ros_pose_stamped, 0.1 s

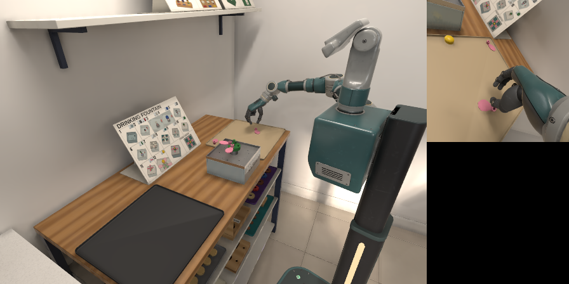R 616 -341 963, -1 0 -100, 70 71 0, 26, tips 15 26 124, 24 67 125, 7 67 125, -10 40 66, -22 39 60. Base. Camera -127 785 1565, 61 -63 -48, -73 -68 -3
pose: {position: {x: 0.6159, y: -0.3407, z: 0.9632}, orientation: {x: -0.379, y: -0.925, z: 0.001, w: 0.003}}
gripper: {position: 0.0259}
thumb: {thumb_x: 0.0150, thumb_y: 0.0264, thumb_z: 0.1239}
index: {index_x: 0.0237, index_y: 0.0674, index_z: 0.1250}
middle: {middle_x: 0.0067, middle_y: 0.0673, middle_z: 0.1250}
ring: {ring_x: -0.0098, ring_y: 0.0399, ring_z: 0.0661}
little: {little_x: -0.0216, little_y: 0.0387, little_z: 0.0600}
base: {forward: 0.0000, left: 0.0000, turn_left: 0.000}

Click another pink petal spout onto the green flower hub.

pose: {position: {x: 0.6257, y: -0.3706, z: 0.9501}, orientation: {x: -0.301, y: -0.953, z: 0.000, w: -0.002}}
gripper: {position: 0.0264}
thumb: {thumb_x: 0.0149, thumb_y: 0.0266, thumb_z: 0.1239}
index: {index_x: 0.0237, index_y: 0.0675, index_z: 0.1249}
middle: {middle_x: 0.0067, middle_y: 0.0674, middle_z: 0.1249}
ring: {ring_x: -0.0098, ring_y: 0.0399, ring_z: 0.0656}
little: {little_x: -0.0214, little_y: 0.0386, little_z: 0.0599}
base: {forward: -0.0001, left: 0.0001, turn_left: 0.000}
